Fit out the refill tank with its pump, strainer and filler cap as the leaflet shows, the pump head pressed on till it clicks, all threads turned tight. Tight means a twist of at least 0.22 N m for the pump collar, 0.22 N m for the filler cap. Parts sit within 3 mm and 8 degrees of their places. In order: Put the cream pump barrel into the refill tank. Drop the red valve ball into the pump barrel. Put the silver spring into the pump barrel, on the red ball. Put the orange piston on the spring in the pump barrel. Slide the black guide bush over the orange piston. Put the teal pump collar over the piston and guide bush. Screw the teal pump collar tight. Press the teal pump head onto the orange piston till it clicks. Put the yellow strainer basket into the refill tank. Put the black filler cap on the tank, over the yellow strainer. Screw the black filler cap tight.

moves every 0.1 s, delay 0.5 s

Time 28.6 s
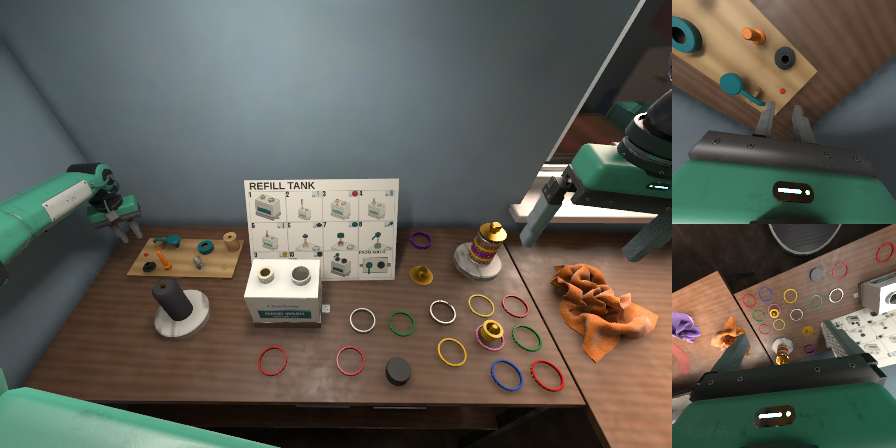C545 R576571310500600500402500519110e652540261 L352662399500600500412500453026e367582309

L501519498
L501509498
hold
hold
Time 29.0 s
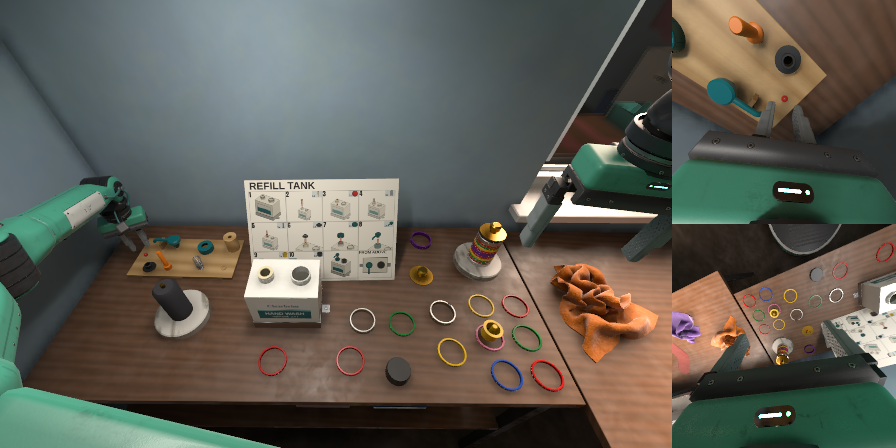C545 R576571310500600500402500519110e652540261 L353675399500600500412500453026e372587313

L500498498500500500483
hold
hold
hold
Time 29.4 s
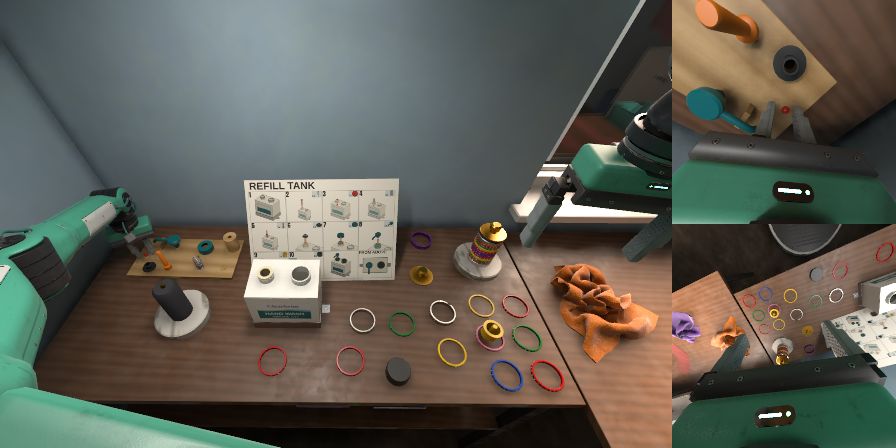C545 R576572309500600500402500519110e652540261 L353683399500600500412500453026e379592316

hold
hold
hold
hold
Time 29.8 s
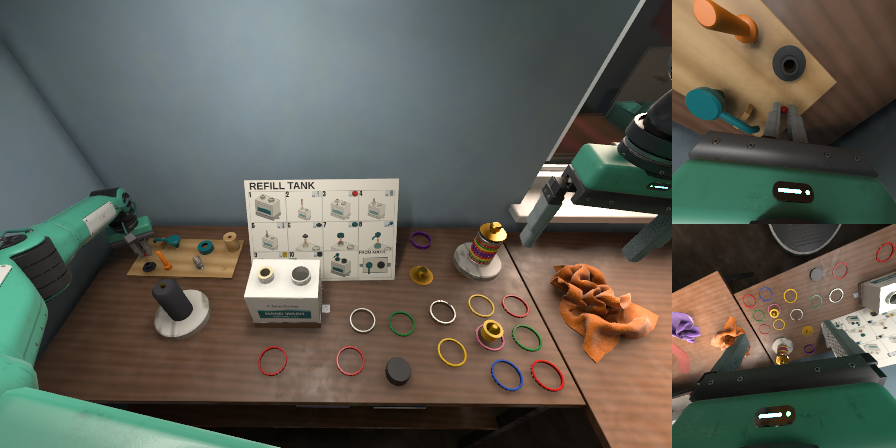C545 R576572309500600500402500519110e652540261 L353683399500600500412500453011e379592317

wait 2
L502491498501501500500
L502482498501502500500
L505470497500504500500
L511461495500506500500
L522459490500507500500
L534462485500508500500
L542469481500508500500
L547476480500508499500e485484486
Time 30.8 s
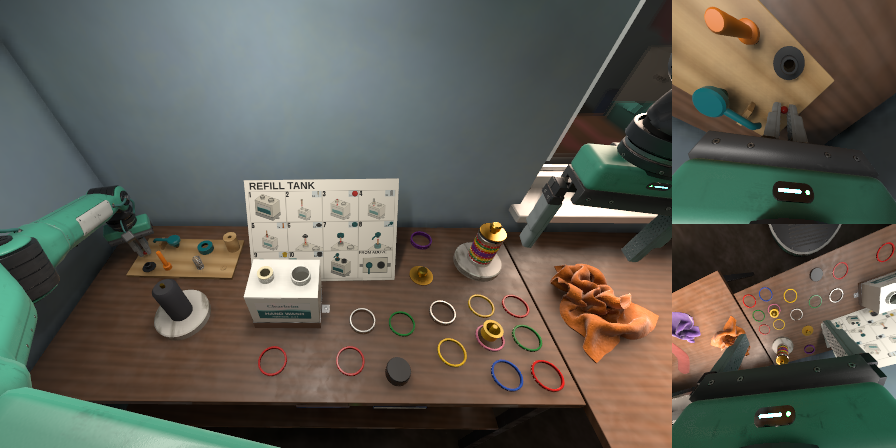C545 R576572309500600500402500519110e653540261 L353678399500600500411500455011e373588313

L550481479499508499500
L550483478499508499500
L551484479500508500500
L551485479500508500500
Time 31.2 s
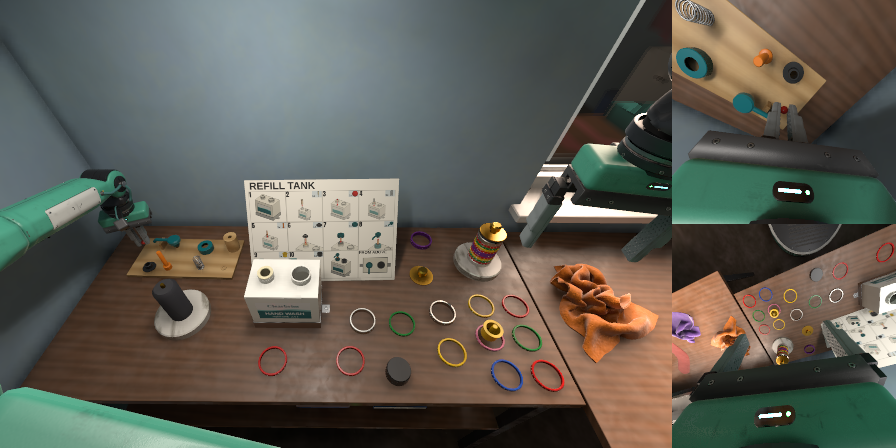C545 R576571310500600500402500519110e653541261 L364661394499600501406500465011e361579303

L551486478499508499500
L550486478499508499500
L550485479500508499500
L551485479500507499500
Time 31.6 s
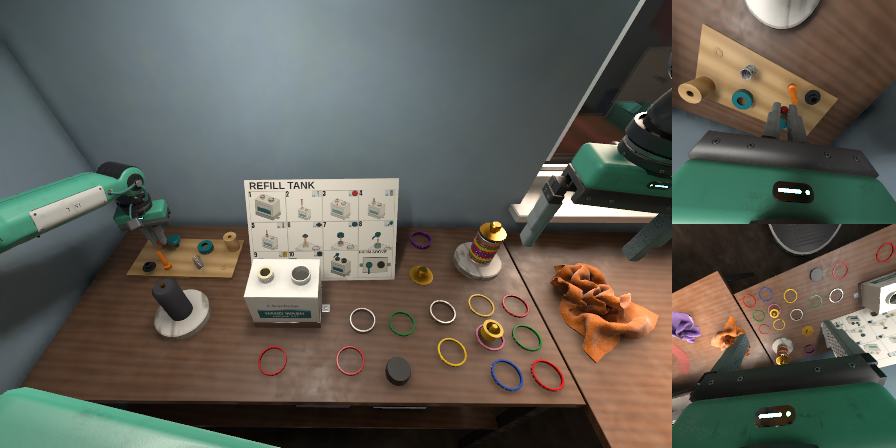C545 R576571310500600500402500519110e652540261 L385653385500600500403500476011e356574298

L551485478499507500500
L550485479499508500500
L550485479500508500500e512501517
L550486478500508499500
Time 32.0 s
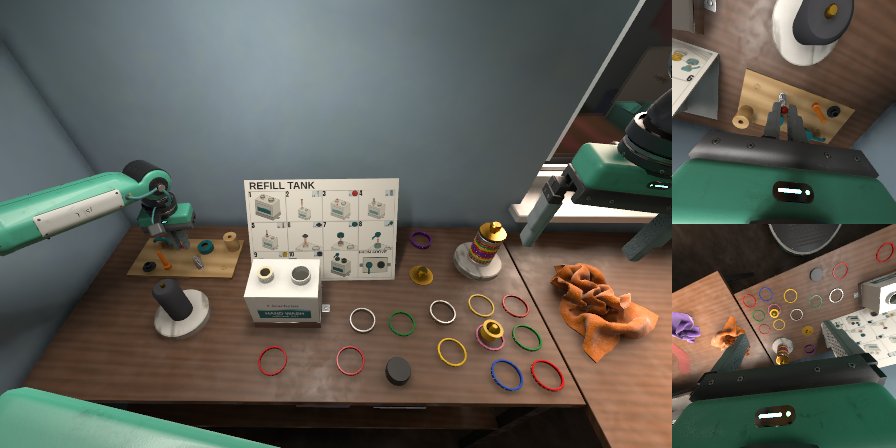C545 R576571310500600500402500519110e652540261 L406647376500600500401500489011e357574299

L549486478500508499500
L549487479500508500500
L547490480500508500500
L542495482499507500500
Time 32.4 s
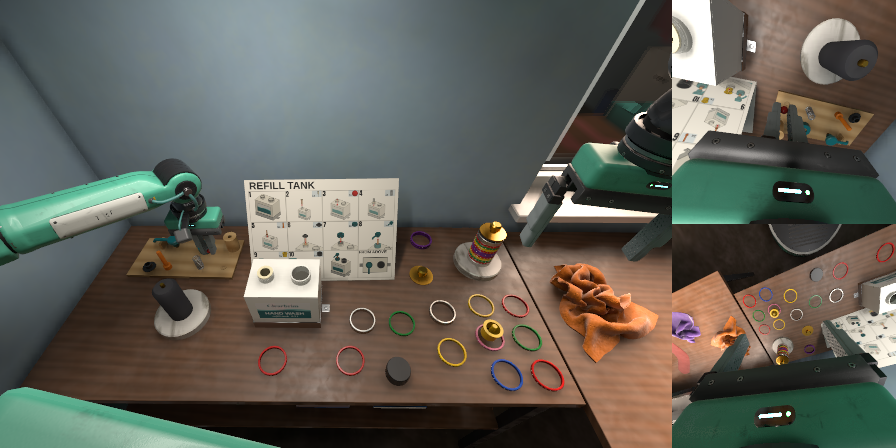C545 R576571310500600500402500519110e652540261 L428641367500600500400500500011e361575304

L529501487499505500500
L515505492500503499500
L505504496500502499500
L501501498
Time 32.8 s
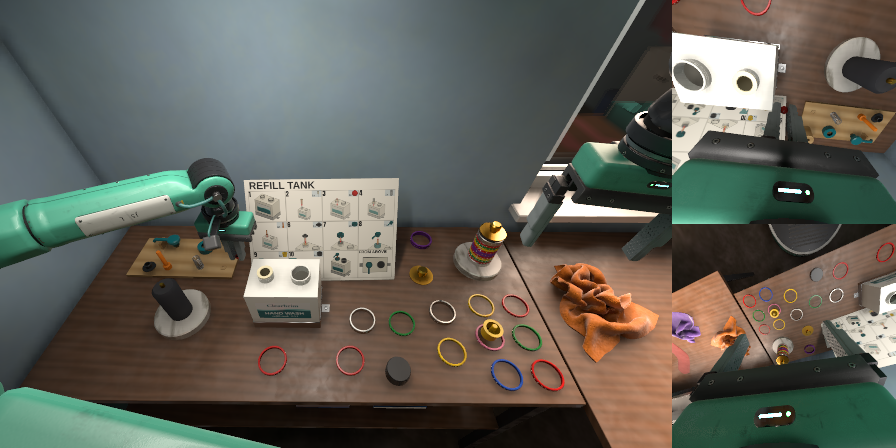C545 R576571310500600500402500519110e652540261 L449635357500600501401499512011e369577313

hold
hold
hold
hold
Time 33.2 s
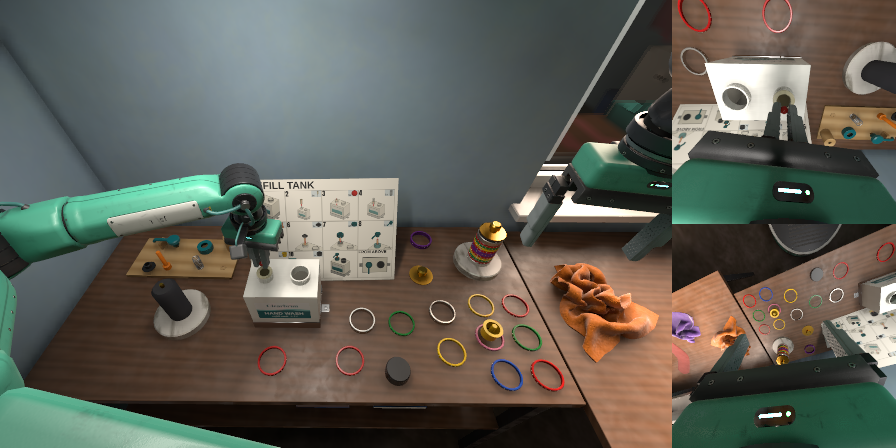C545 R576571310500600500402500519110e652540261 L460636353500600500402500519011e373579317

L499500499
L498500499
hold
hold
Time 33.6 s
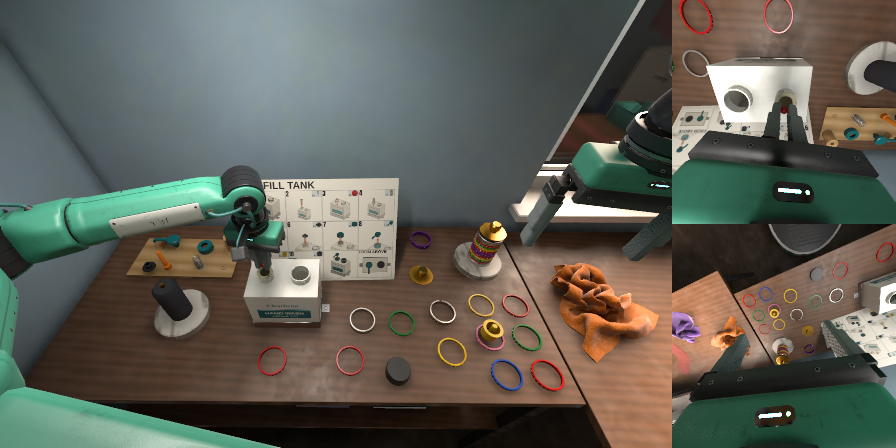C545 R576571310500600500402500519110e652540261 L460636353500600500402500519011e374579317

hold
L500502501
L499506503
L499509502
L499511500
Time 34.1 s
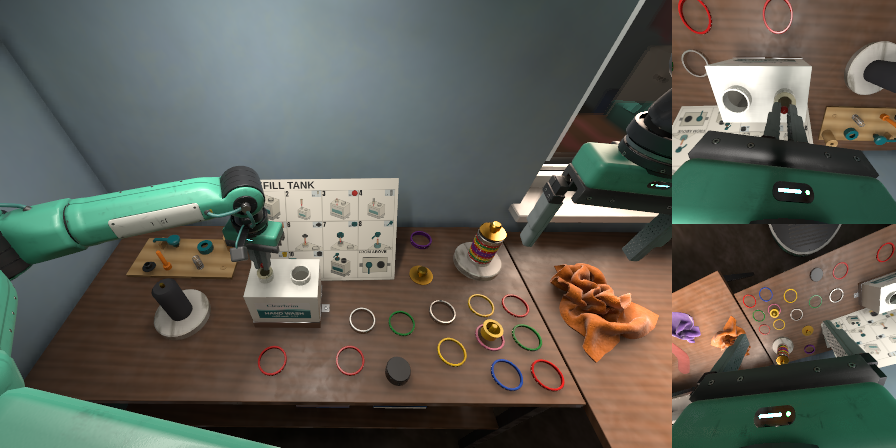C545 R576571310500600500402500519110e652540261 L460636353500600500402500519011e373579317

L499511499
L500508499500500500509
L500504499
hold
hold
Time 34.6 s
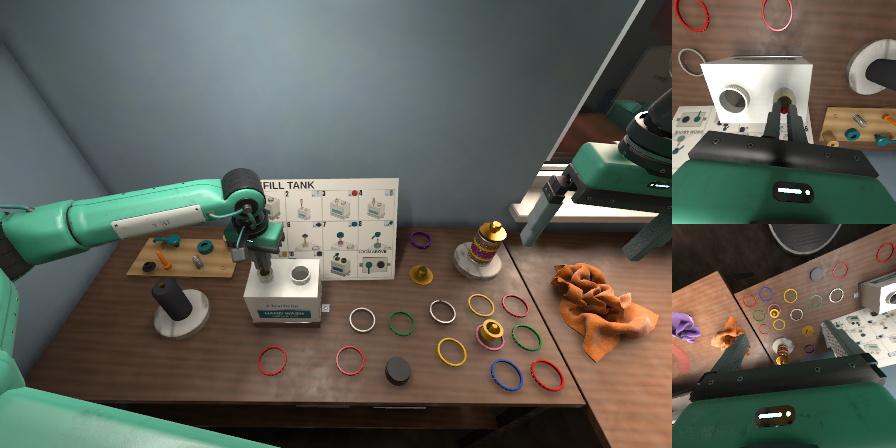C545 R576571310500600500402500519110e652540261 L460639354500600500402500519011e374581317

hold
L500500499
hold
hold
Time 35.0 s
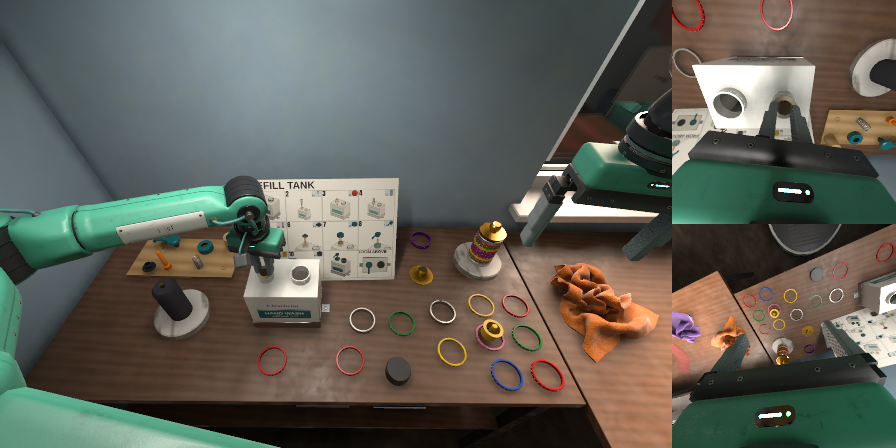C545 R576571310500600500402500519110e652540261 L459643354500600500402500519020e374582317

L500494499
L498488500500499500515
L489484505500497500500
L479484510500496500500
L467493516501496500500
L459504520501496500500
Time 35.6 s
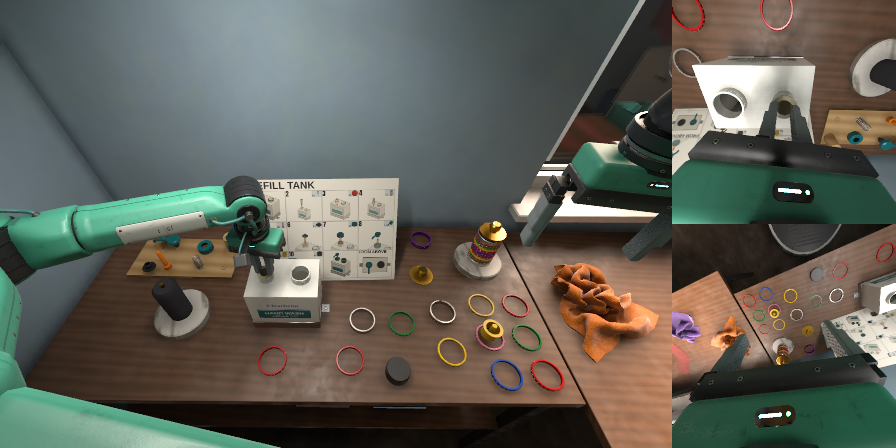C545 R576571310500600500402500519110e652540261 L459642354500600500402500519020e374581317

L455512522500495501500
L455514523500495500500
L455515522500496500500
L456516522500496500500e492496491
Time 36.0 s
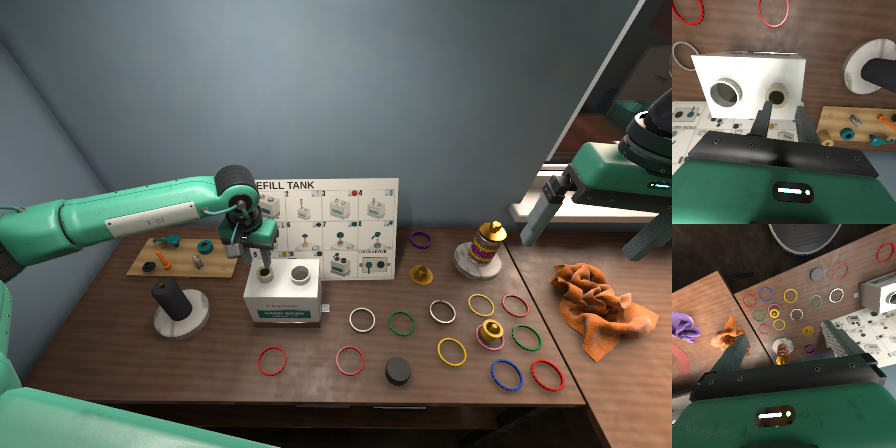C545 R576571310500600500402500519110e652540261 L453636357500600500401500515035e369578313

L457516521500496501500
L456516521501495501500
L457517522501495500500
L458518521501496500500
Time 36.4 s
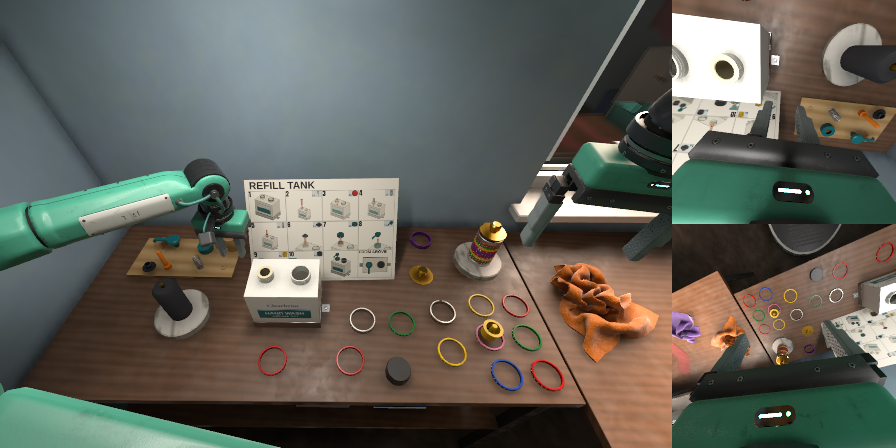C545 R576571310500600500402500519110e652540261 L434642368500600500400500508035e363577306

L463520518500496501500
L470521515500496501500
L482517509
L491512504501499500500
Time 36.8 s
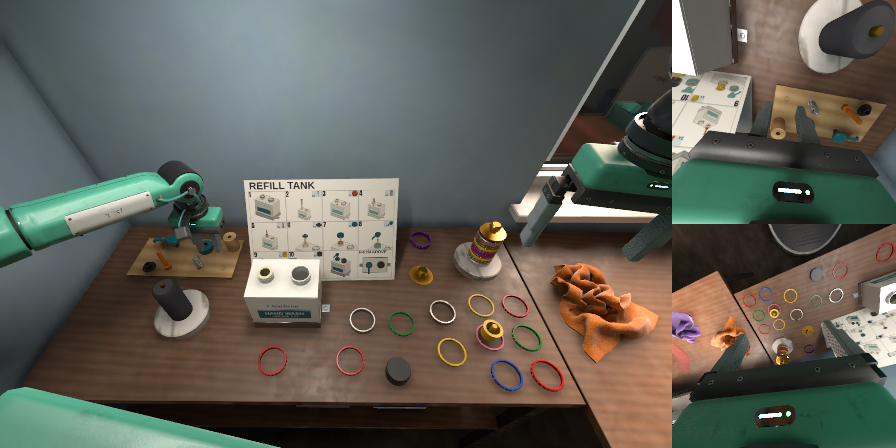C545 R576571310500600500402500519110e652540261 L415650378500600500400500501035e361576304

L497506500501499500500
hold
hold
hold
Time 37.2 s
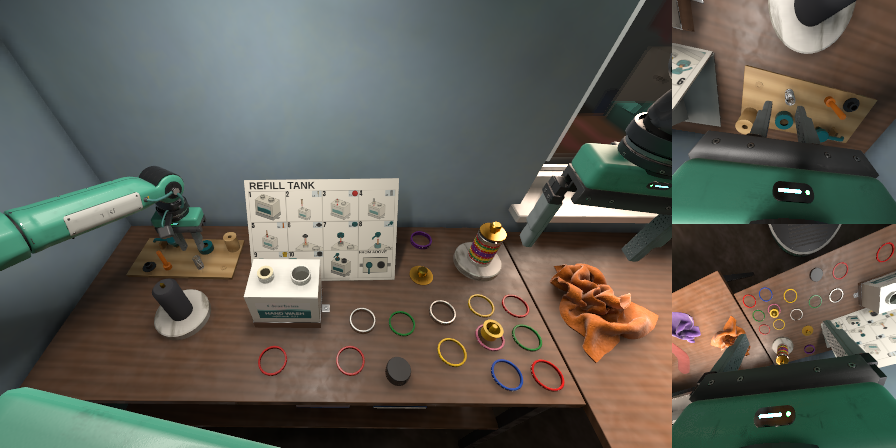C545 R576571310500600500402500519110e652540261 L400659386500600499400500496035e362579304

hold
hold
L501498499
L502498499
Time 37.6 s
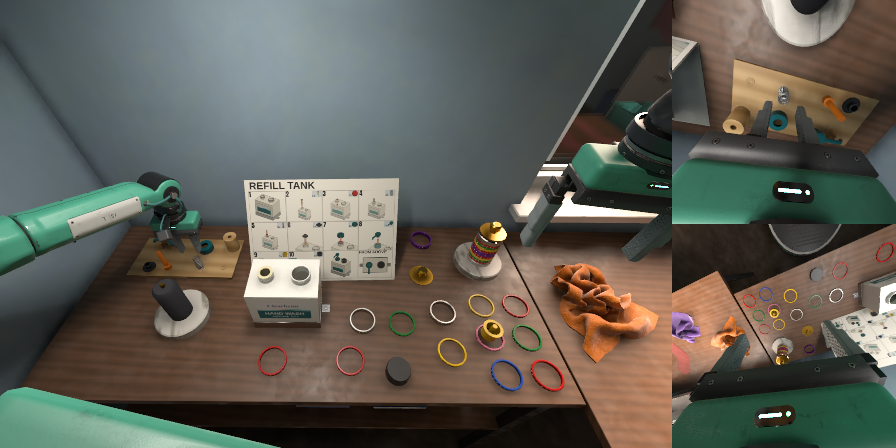C545 R576571310500600500402500519110e652540261 L399662387500600500400500495035e362580304

hold
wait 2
L500505500
L499512501
L499521501
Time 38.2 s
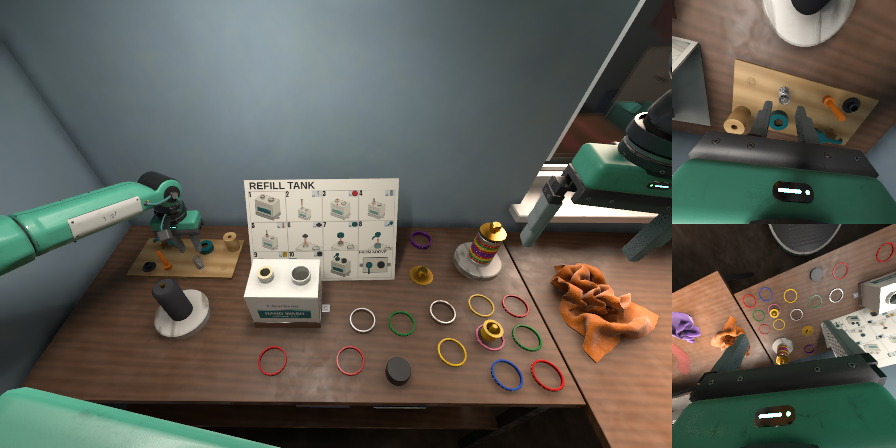C545 R576571310500600500402500519110e652540261 L399661387500600500400500495035e362580305

L499526500
L500522499
L500513499
L500506499
hold
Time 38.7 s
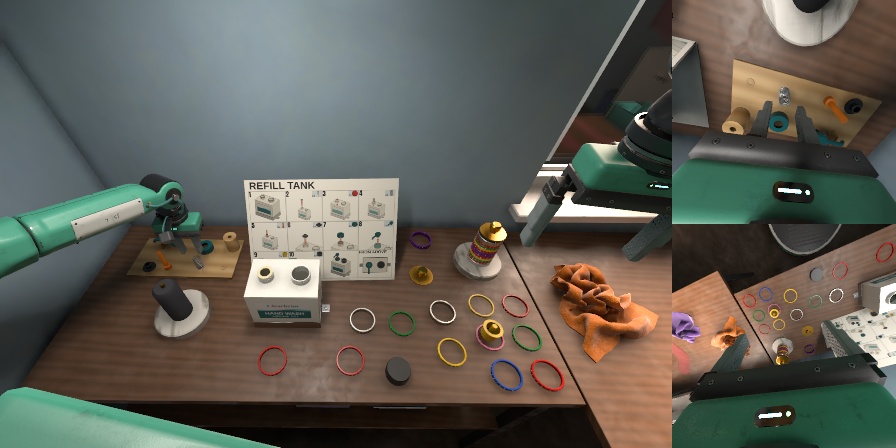C545 R576571310500600500402500519110e652540261 L399665387500600500400500495035e364582306

hold
L500498499500500500483
hold
hold
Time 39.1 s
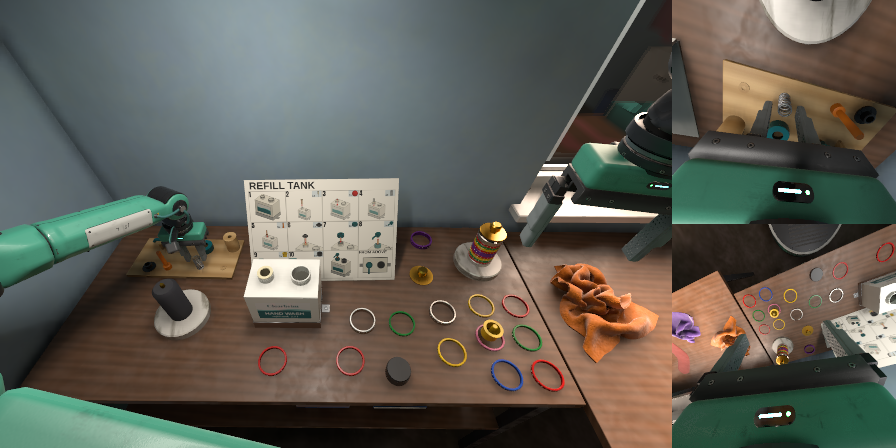C545 R576571310500600500402500519110e652540261 L399674387500600500400500495035e365585306

hold
hold
hold
L500493499
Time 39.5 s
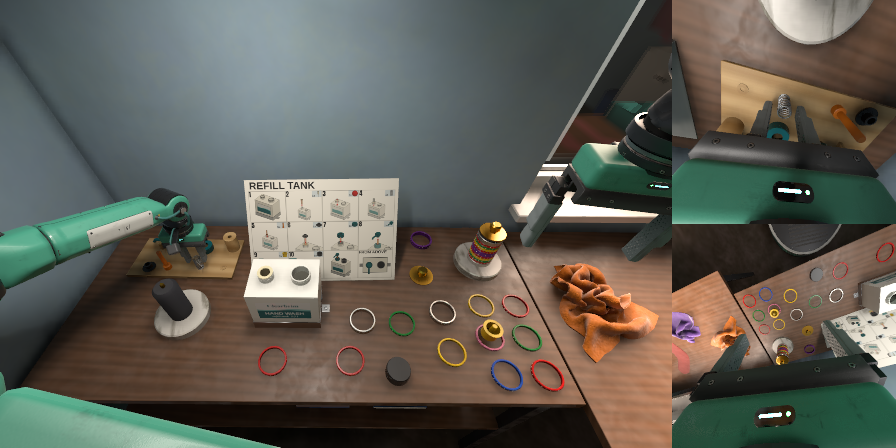C545 R576571310500600500402500519110e652540261 L399674387500600500400500495020e366585306

L501486498
L505475496500501500500
L510467494500502500500
L521463489500503500500
L531465483500504500500
L538468479500505500500
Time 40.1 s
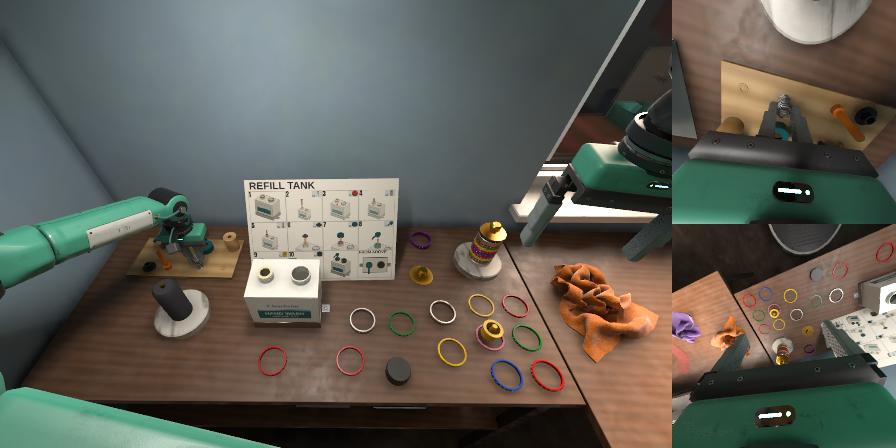C545 R576571310500600500402500519110e652540261 L399672387500600500400500495020e365584306

L539471478500504500500
L540473478500504500500e502493505
L540474477499504500500e504492508
L541474477499504500500e506497509
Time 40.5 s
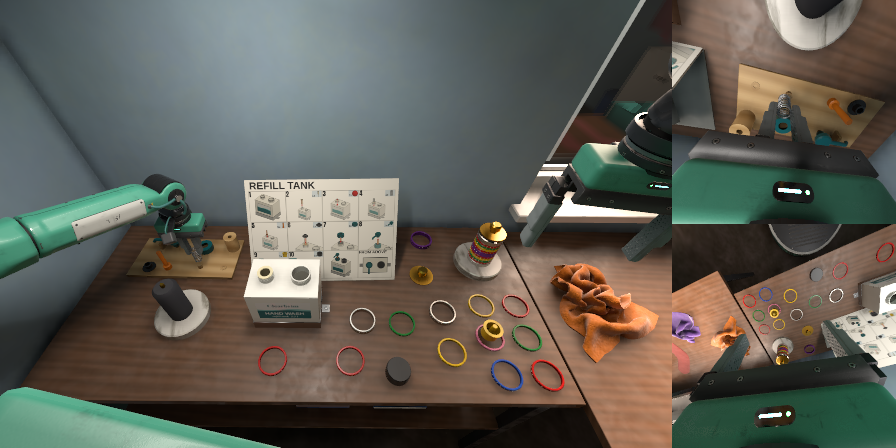C545 R576571310500600500402500519110e652540261 L405659384500600500400500498020e362579304

L541474478500504499500e509500511
L541474478500504499500e510498513
L541474477499505500500
L541476476499505500500
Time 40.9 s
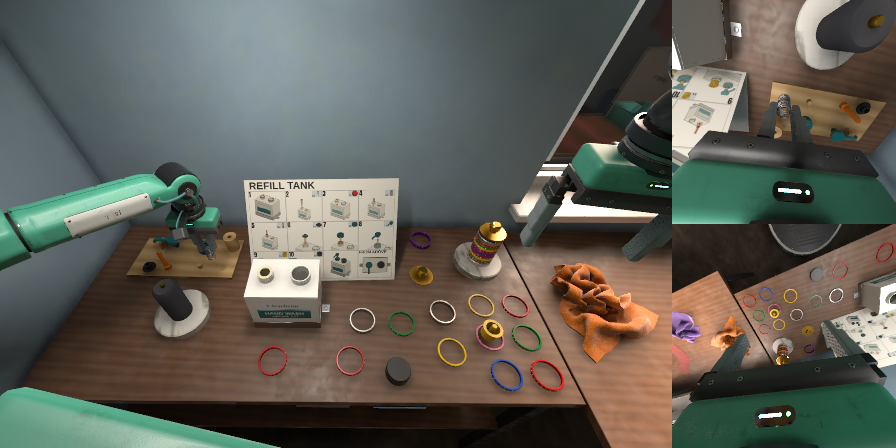C545 R576571310500600500402500519110e652540261 L422647374500600501400499505020e361575305

L541479477500504500500
L537486479500503500500
L531494482500503499500
L520503488500503499500
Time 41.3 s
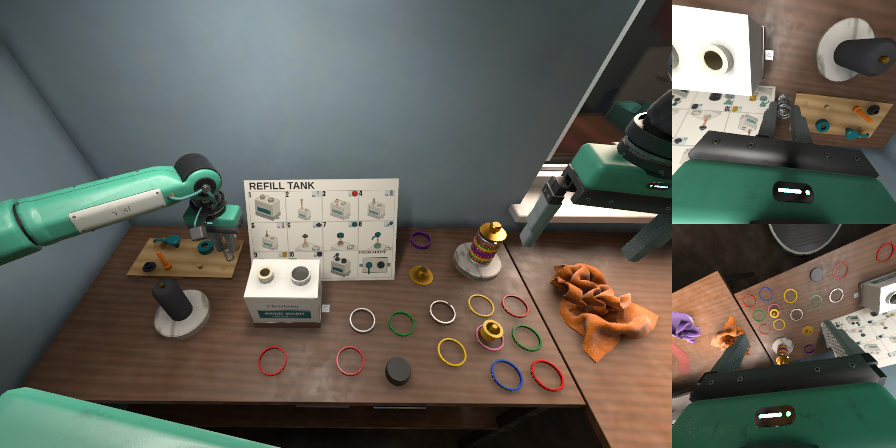C545 R576571310500600500402500519110e652540261 L440635365500600501401500511020e365574310

L509509494
L502507498
hold
hold
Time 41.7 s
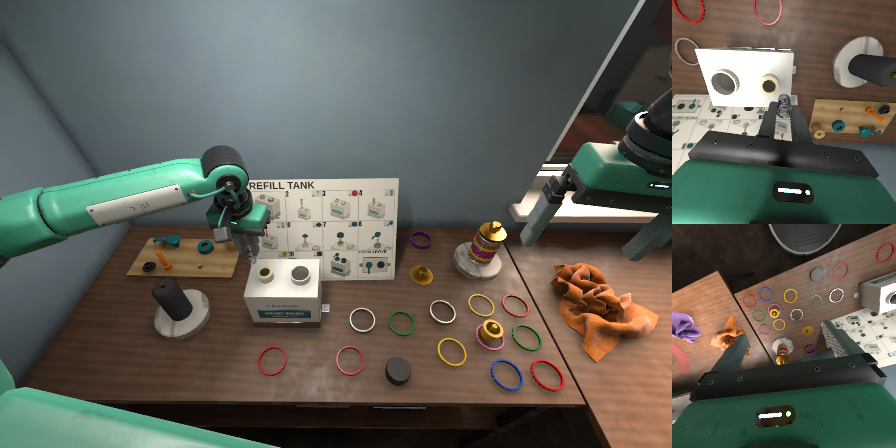C545 R576571310500600500402500519110e652540261 L456628355499600500402499517020e372575317

hold
hold
hold
L499500499
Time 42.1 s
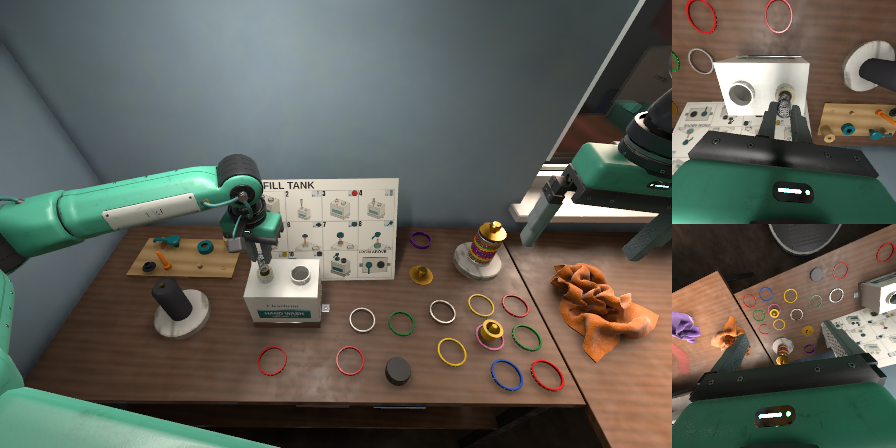C545 R576571310500600500402500519110e652540261 L460631353500600500402500519020e373577318

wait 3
L499503500
L498508501
L498512500
L499514499
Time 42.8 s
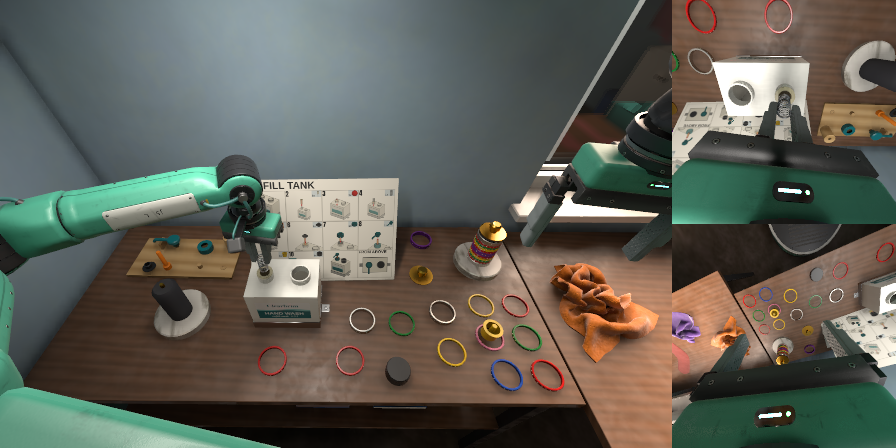C545 R576571310500600500402500519110e652540261 L460631353500600500402500519020e373577318

L500516499
L500516499
L500513499
L500510499500500500511
L500506498
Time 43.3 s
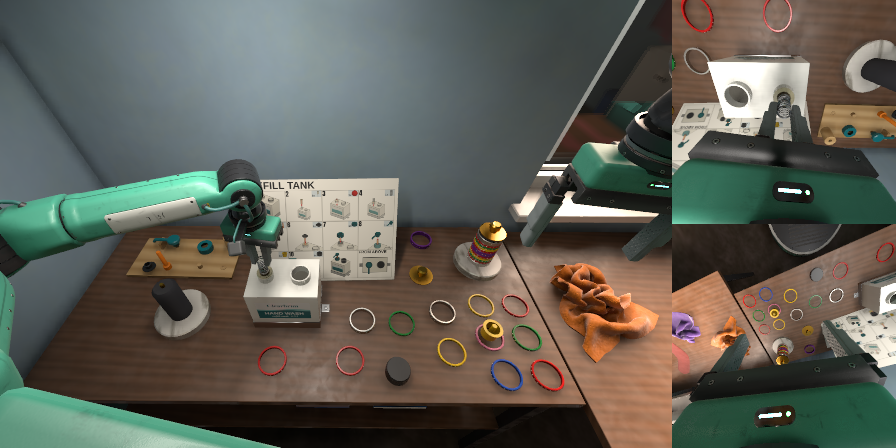C545 R576571310500600500402500519110e652540261 L459635354500600500402500519020e373579317

hold
hold
hold
hold
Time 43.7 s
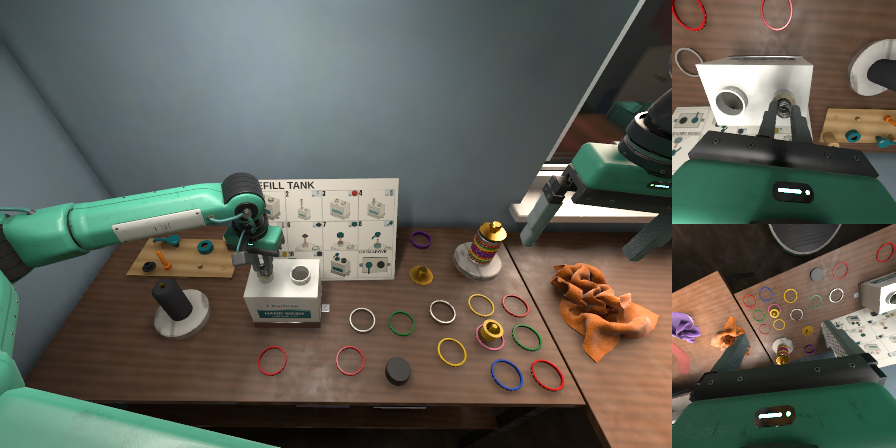C545 R576571310500600500402500519110e652540261 L459642354500600500402500519022e373581317

L500494500
L498488500500498500500
L490483503500496500500
L480484506500495501500
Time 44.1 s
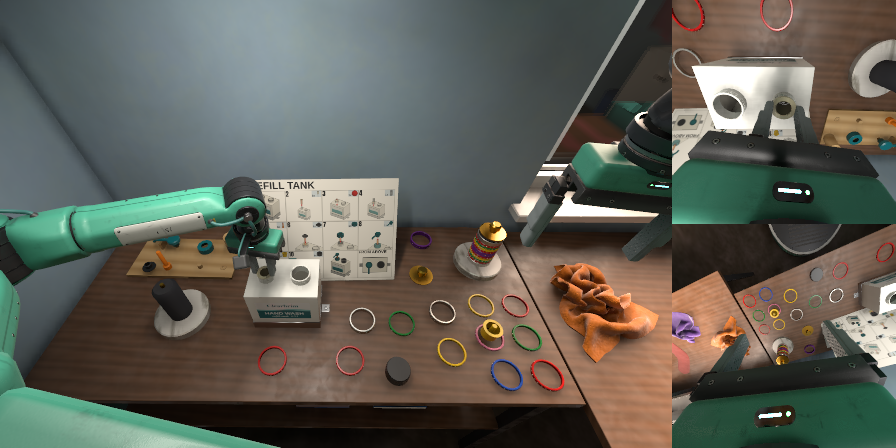C545 R576571310500600500402500519110e652540261 L459643354500600500402500519031e373581317

L467493511500494501500
L458502514500494500495
L453508516500493500500
L452509517500493500500
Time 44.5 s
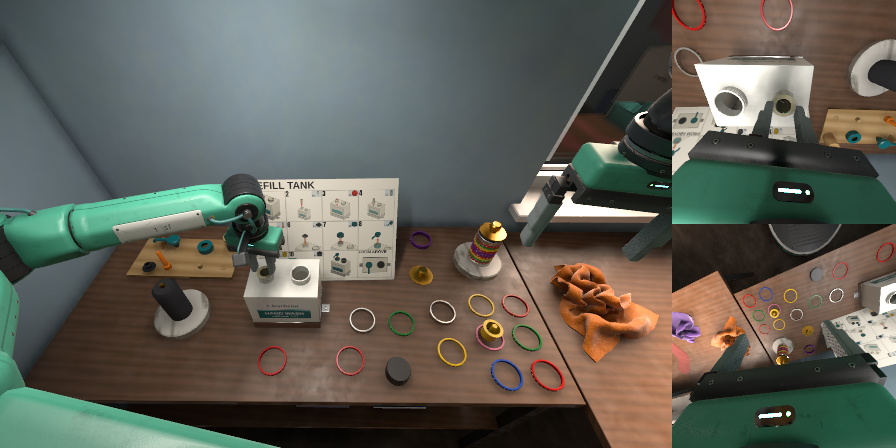C545 R576571310500600500402500519110e652540261 L459639354500600500401500517031e372580316

L453509517500493500500
L454509516501493500500
L453509516501494500500
L453508516500494500500e492493490
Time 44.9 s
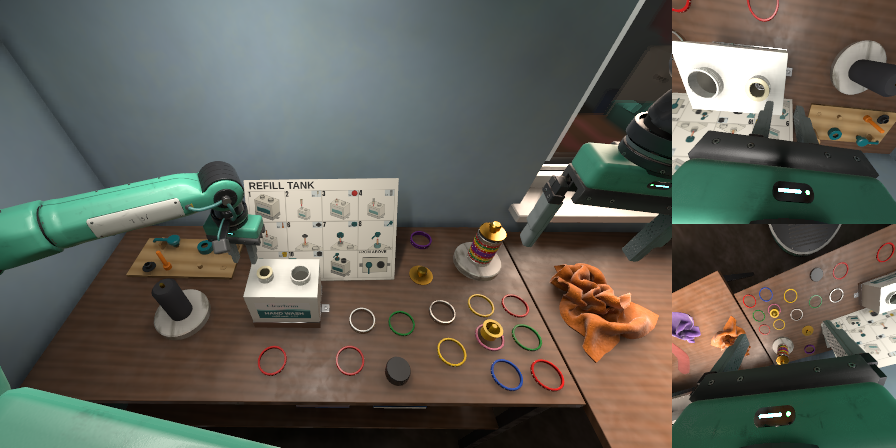C545 R576571310500600500402500519110e652540261 L446637359500600500400500510028e366577311

L453508516500493501500
L454508517501493501500
L453509516500493500500
L453509516500493500500
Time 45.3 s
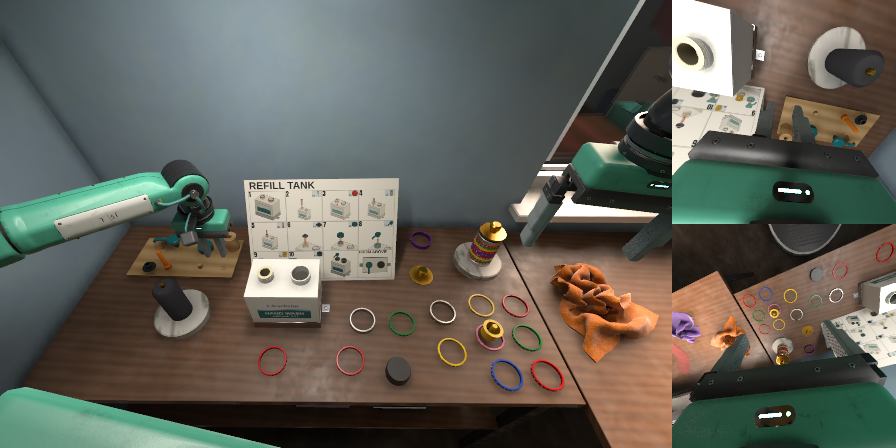C545 R576571310500600500402500519110e652540261 L423642368500600500400500498026e358574300

L454510516501493501500
L455511516501493501500
L460513514500494500500
L467515511500495500500
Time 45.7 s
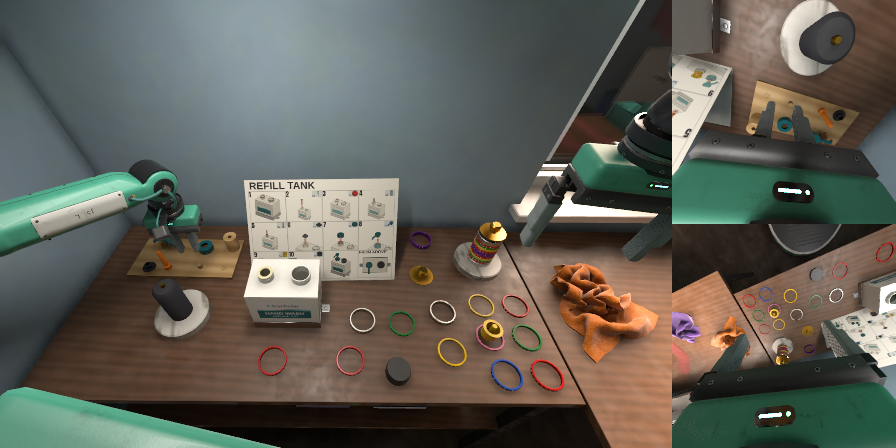C545 R576571310500600500402500519110e652540261 L403647376500600500401500488026e355573297

L480514507501496501500
L491511503
L497505500
hold
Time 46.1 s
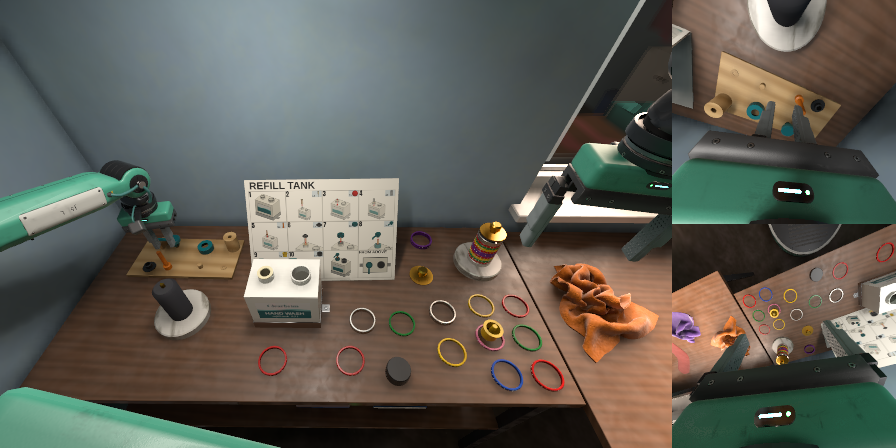C545 R576571310500600500402500519110e652540261 L383652383500600500403500477026e356574297

L501498499500499500500
hold
L501499499
L501504500
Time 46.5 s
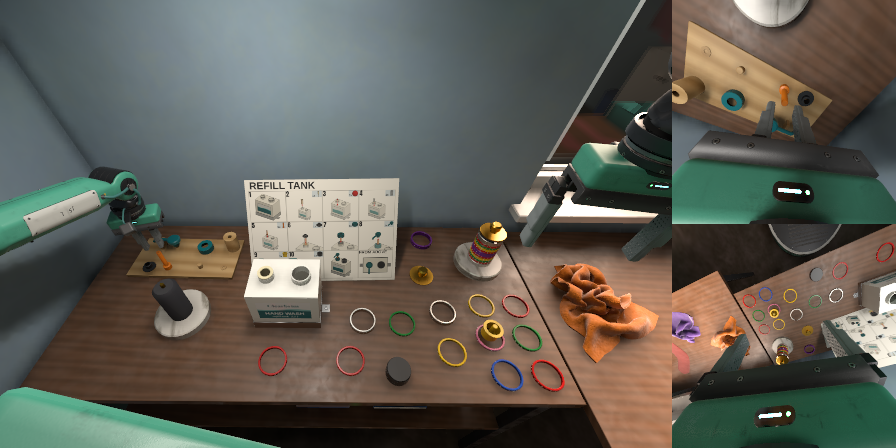C545 R576571310500600500402500519110e653540261 L375658386500600500404500473026e357576298

L501511501
L501515501
L501516500
L501515499
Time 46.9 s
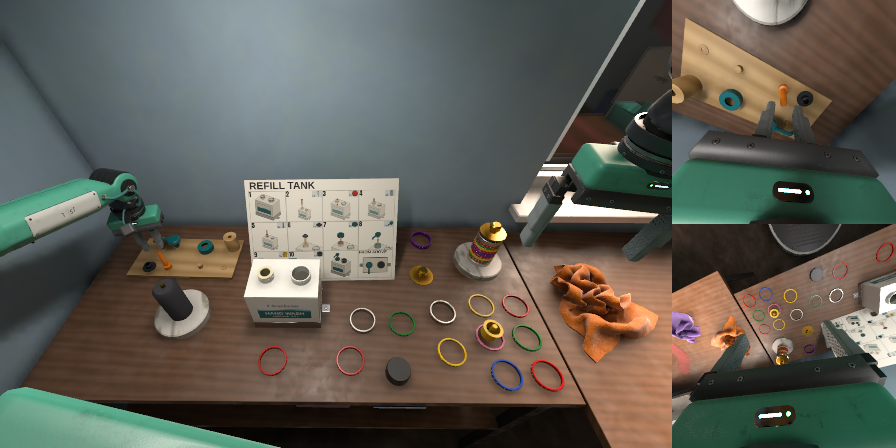C545 R576571310500600500402500519110e652540261 L375658386500600500404500472026e357576298

L500512498
L500506498
hold
hold
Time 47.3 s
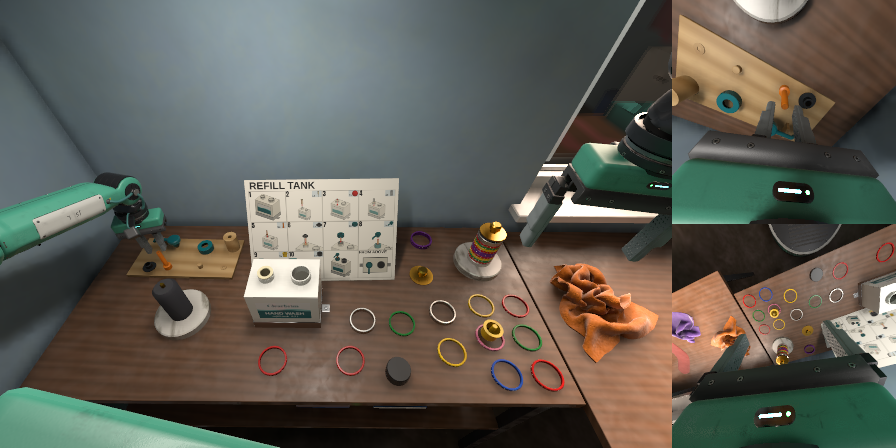C545 R576571310500600500402500519110e652540261 L375663387500600500404500472026e359579300

L501498499500500500483
hold
hold
L500499499
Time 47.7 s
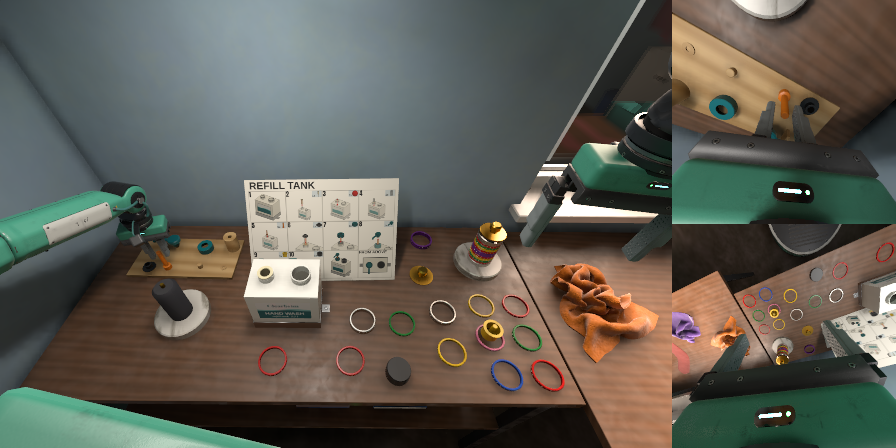C545 R576571310500600500402500519110e652540261 L375668387500600500404500472026e359580300

hold
L500499499500500500497
hold
hold
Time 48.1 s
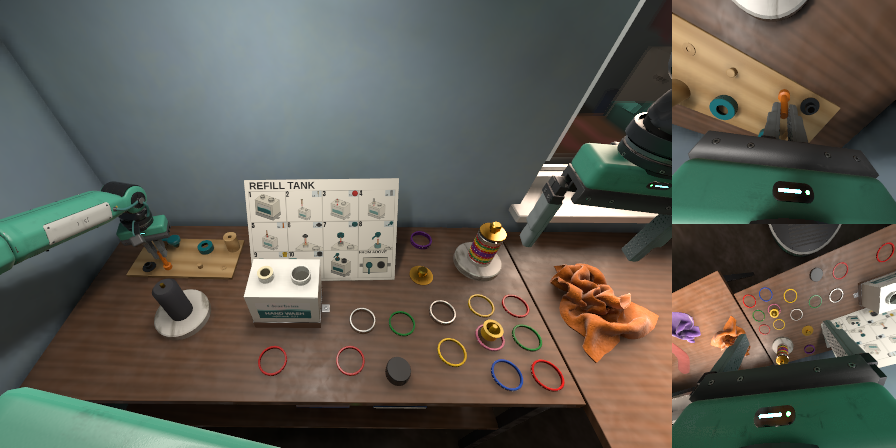C545 R576571310500600500402500519110e652540261 L375668387500600500404500472011e359580300

L501492499500501500500
L503485498500502500500
L512476494501504501500
L524469490501505500500
L535467486500506500500
L542471484500507500500
L545474483500507500500e499490502
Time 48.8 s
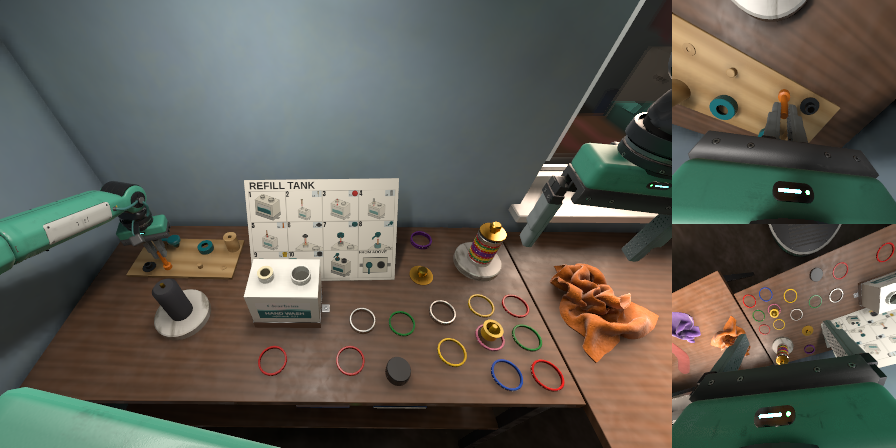C545 R576571310500600500402500519110e652540261 L375666387500600499404500473010e359579300

L547476482499506499500e501493504
L547477481499506499500
L547477481500507500500
L547477481500507500500
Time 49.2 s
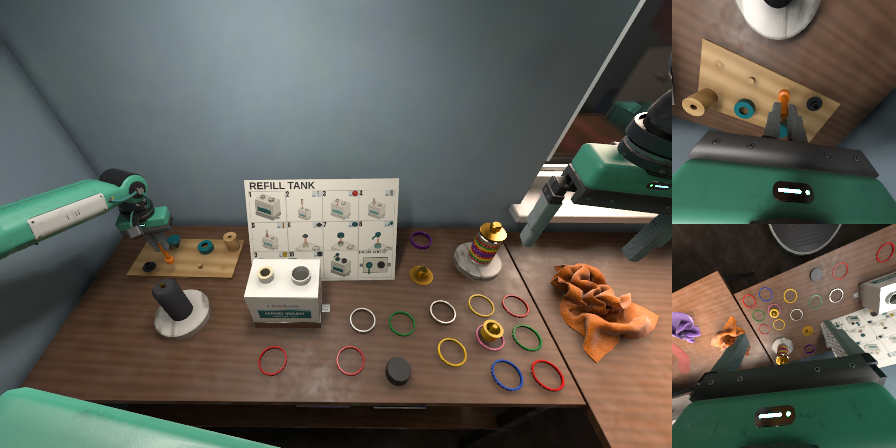C545 R576571310500600500402500519110e652540261 L386654382500600500402500481010e356575297

L547477481499507500500
L547477482499507499500
L547477482500507499500
L547477481500506500500
